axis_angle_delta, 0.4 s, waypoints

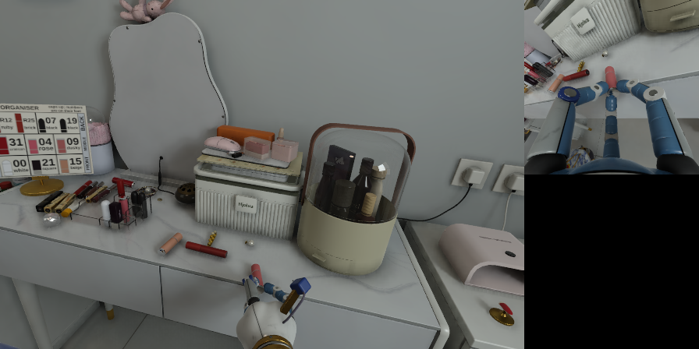R 611 -248 17, 56 79 -24, 29 -46 -84, 15, tips 0 -14 146, 15 8 147, -14 7 146. Base. Camera 330 -518 419, 64 66 -39, 74 -67 9

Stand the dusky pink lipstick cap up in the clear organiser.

position: -2.7 9.0 7.5; rotation: -0.78 0.63 -0.01 25.3; gripper: 0.1; thumb: 0.0 0.4 -0.2; index: -0.7 -0.4 -0.3; middle: 0.7 -0.3 -0.3
